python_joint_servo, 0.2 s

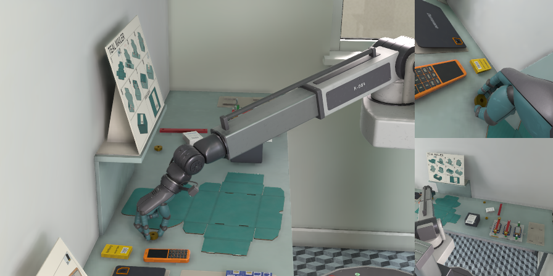R joints -42 77 300 -11 -41 18, 703 577 18, 0 0 -100, 86 50 0, 22, tips 15 27 122, 24 64 123, 7 64 123, -8 30 73, -16 31 64. Torso joints 697. Base. Camera 250 2149 941, 17 -91 -37, -98 -19 0
arm.servo_j([-0.732, 1.340, 0.300, -0.192, -0.713, 0.307])
arm.gripper.move(0.022)
arm.move_thumb(0.015, 0.027, 0.122)
arm.move_index(0.024, 0.064, 0.123)
arm.move_middle(0.007, 0.064, 0.123)
arm.move_ring(-0.008, 0.030, 0.073)
arm.move_little(-0.016, 0.031, 0.064)
torso.move(0.697)
base.move(0.000, 0.000, 0.000)

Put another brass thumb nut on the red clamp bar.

arm.servo_j([-0.733, 1.343, 0.299, -0.191, -0.716, 0.307])
arm.gripper.move(0.006)
arm.move_thumb(0.017, 0.044, 0.117)
arm.move_index(0.023, 0.054, 0.121)
arm.move_middle(0.006, 0.055, 0.120)
arm.move_ring(-0.008, 0.029, 0.069)
arm.move_little(-0.015, 0.030, 0.060)
